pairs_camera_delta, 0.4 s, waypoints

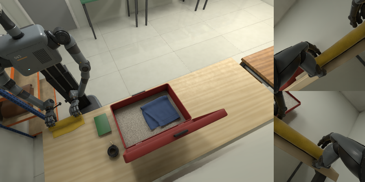R -726 289 1205, 36 93 6, 19 -1 -98, 59, tips 17 10 124, 27 85 125, 6 86 125, -16 87 121. L -548 216 1249, 36 93 8, -20 -1 98, 58, tips 17 -12 124, 27 -86 125, 6 -86 125, -16 -85 121. Base. Camera 1172, -4 -53 -85

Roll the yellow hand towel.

R: position x=+0 y=+0 z=+0 rotation rx=+0.1 ry=-0.1 rz=+0.1 grip=-8 thumb thumb_x=+0 thumb_y=+7 thumb_z=+0 index index_x=+0 index_y=-6 index_z=+0 middle middle_x=+0 middle_y=-4 middle_z=+0 ring ring_x=+0 ring_y=-8 ring_z=+0 | L: position x=+1 y=+1 z=+0 rotation rx=+0.2 ry=+0.0 rz=+0.0 grip=-7 thumb thumb_x=+0 thumb_y=-2 thumb_z=+0 index index_x=+0 index_y=+1 index_z=-1 middle middle_x=+0 middle_y=+2 middle_z=+0 ring ring_x=+0 ring_y=+3 ring_z=+0 | base forward=+0 left=+0 turn_left=+0.0
